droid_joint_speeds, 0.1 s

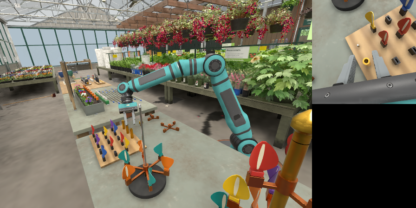R joints 59 21 88 38 87 64, 564 -564 115, 42 50 -76, 77 -64 0, 34. Base. Camera 1072 18 509, -75 -56 -35, -58 81 -5

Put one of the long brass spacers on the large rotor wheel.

[0.00, 0.03, 0.09, 0.00, -0.09, -0.07, 0.69, 0.000, 0.000, 0.00]
